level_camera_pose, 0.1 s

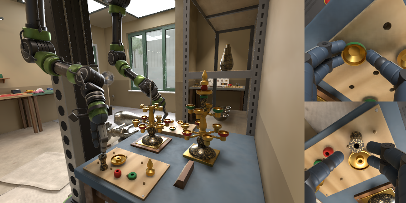R -183 237 460, 0 100 0, -55 0 84, 33, tips 0 -25 145, 12 24 146, -12 24 147. L 32 298 876, 0 100 0, 97 0 23, 27, tips 0 22 144, 12 -21 146, -12 -21 146. Base. Camera 333, -1 19 98, 100 3 0
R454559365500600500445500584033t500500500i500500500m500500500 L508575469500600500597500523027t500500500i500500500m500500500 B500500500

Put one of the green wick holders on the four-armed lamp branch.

Ri500499500m500499500 L508575469500600500597500523012t500489497i500509497m500509497
